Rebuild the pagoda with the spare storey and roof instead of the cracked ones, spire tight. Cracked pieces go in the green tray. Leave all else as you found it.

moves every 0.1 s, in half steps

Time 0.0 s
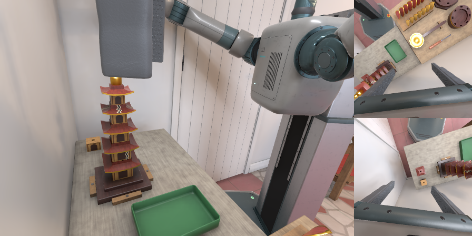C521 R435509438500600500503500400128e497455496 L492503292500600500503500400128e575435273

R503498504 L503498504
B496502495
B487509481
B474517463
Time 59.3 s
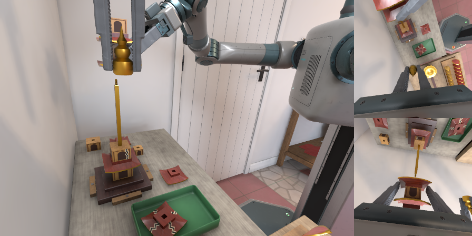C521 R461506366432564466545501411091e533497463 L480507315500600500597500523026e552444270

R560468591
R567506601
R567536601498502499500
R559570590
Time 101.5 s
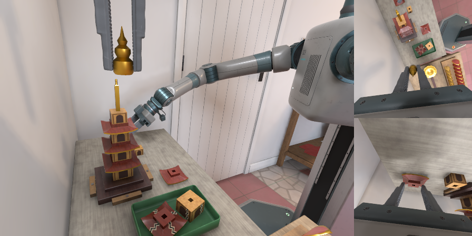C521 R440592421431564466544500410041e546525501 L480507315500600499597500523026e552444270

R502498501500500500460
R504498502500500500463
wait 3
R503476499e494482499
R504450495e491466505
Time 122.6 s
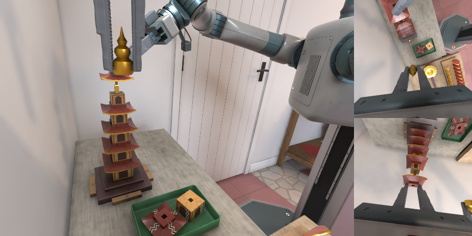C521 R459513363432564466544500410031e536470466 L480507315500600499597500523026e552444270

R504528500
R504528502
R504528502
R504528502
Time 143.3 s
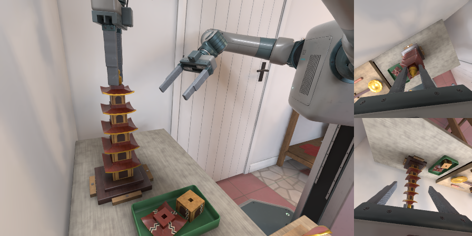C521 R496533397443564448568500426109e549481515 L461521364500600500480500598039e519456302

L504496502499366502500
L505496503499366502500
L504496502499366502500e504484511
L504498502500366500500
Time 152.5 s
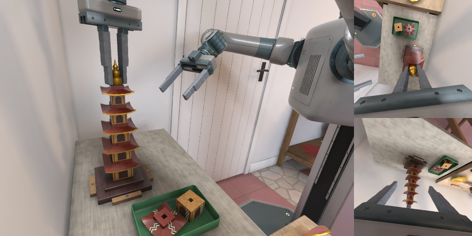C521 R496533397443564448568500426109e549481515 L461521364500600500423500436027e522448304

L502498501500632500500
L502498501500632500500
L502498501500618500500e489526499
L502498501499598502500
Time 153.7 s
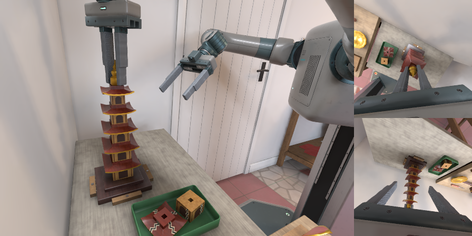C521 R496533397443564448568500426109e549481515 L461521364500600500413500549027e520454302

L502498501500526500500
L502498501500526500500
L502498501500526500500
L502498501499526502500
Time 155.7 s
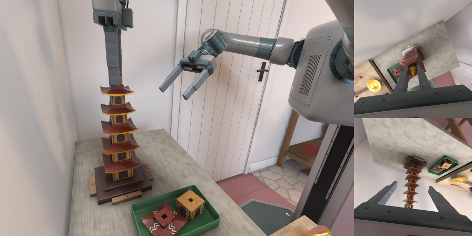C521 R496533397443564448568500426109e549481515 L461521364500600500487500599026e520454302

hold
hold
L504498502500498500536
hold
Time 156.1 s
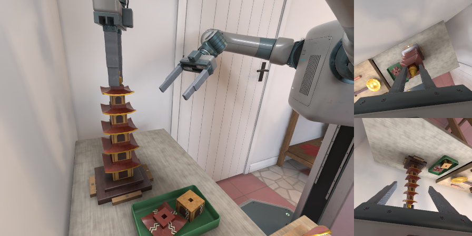C521 R496533397443564448568500426109e549481515 L461521364500600500486500599056e520454302

hold
hold
L502494501
L502476501
L502450501
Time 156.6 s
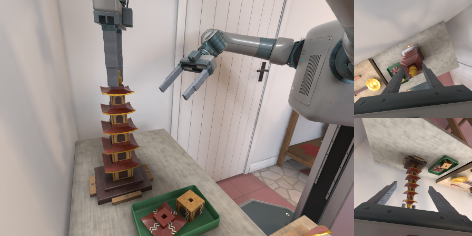C521 R496533397443564448568500426109e549481515 L461521364500600500485500599062e520454302

L505418498
L510396489
L523402458
L537426423500500500540e544468450
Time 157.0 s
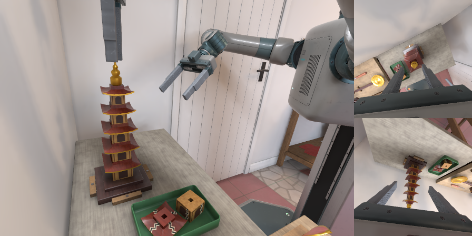C521 R496533397443564448568500426109e549481515 L462505361500600500485500599062e523447302

L548460396500500500540e554484424
L548480390500500500540
L542494409500500500533
L531496435
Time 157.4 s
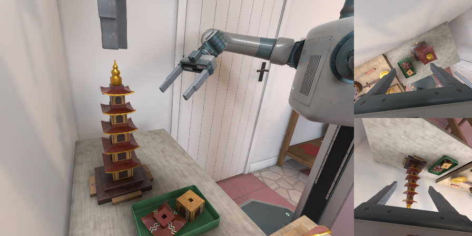C521 R496533396443564448568500426109e549481515 L469500343499600501485499599128e533446287

L519498465
hold
L505498498498500499500
hold
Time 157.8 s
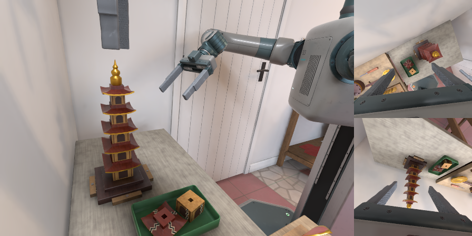C521 R496533397443564448568500426109e549481515 L471500338500600500485500599128e536447284

hold
hold
hold
hold
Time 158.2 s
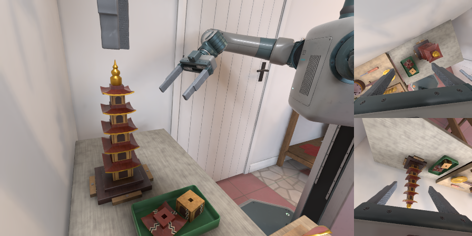C521 R496533397443564448568500426109e549481515 L471500338500600500485500599128e536447284

hold
hold
hold
hold
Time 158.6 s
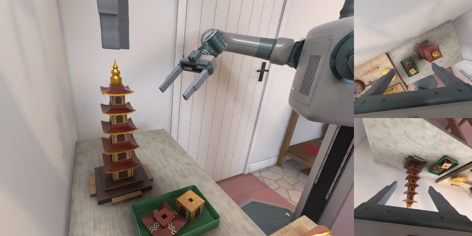C521 R496533397443564448568500426109e549481515 L471500338500600500485500599128e536447284

done
